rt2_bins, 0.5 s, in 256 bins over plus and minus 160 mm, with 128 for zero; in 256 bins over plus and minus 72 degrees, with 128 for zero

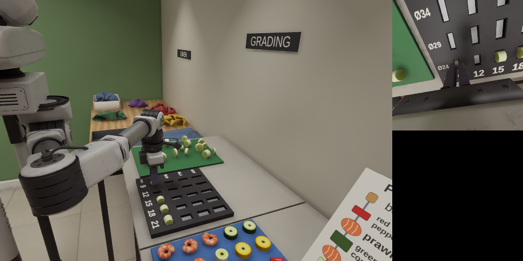R 536 -70 33, 0 1 -100, 1 -100 -1, 7. Base. Camera 408 -770 492, 35 87 -36, 93 -36 3

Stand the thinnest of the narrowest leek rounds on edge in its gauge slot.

0 128 128 126 128 128 128 211 128 128 128
